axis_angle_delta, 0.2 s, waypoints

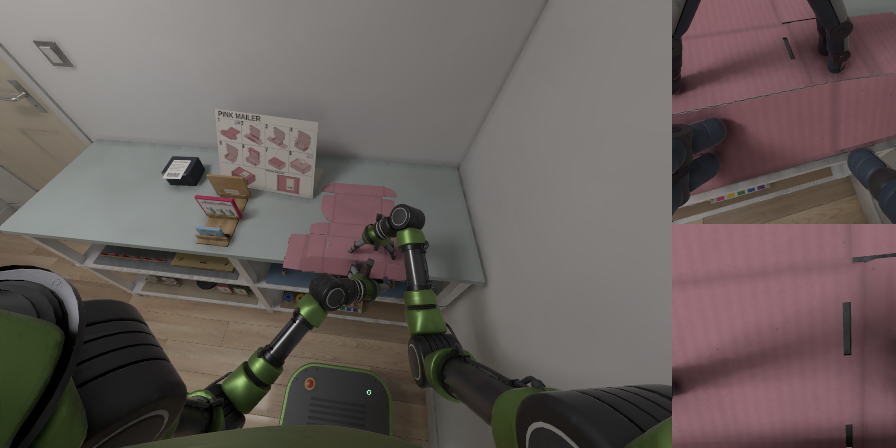R 544 -68 816, 6 -1 -100, 1 -100 1, 126, tips 0 -76 145, 12 74 147, -12 75 146. L 446 -65 846, 69 -24 -69, -33 -95 0, 74, tips 0 47 146, 12 -42 147, -12 -46 146. Base. Head 7 54. Camera 101 9 1586, 58 7 -81, 12 -99 0

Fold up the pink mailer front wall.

right position: -0.1 -0.1 -1.2; rotation: 0.91 0.23 0.35 0.6; gripper: 11.8; thumb: 0.0 0.6 0.2; index: 0.0 -0.2 0.0; middle: 0.0 -1.6 0.5
left position: -2.5 1.4 0.0; rotation: -0.23 -0.97 -0.12 4.3; gripper: 7.6; thumb: 0.0 0.0 0.0; index: 0.0 -0.3 0.0; middle: 0.0 0.0 0.0
base: 0.0 0.0 0.0
head: -0.1 0.0
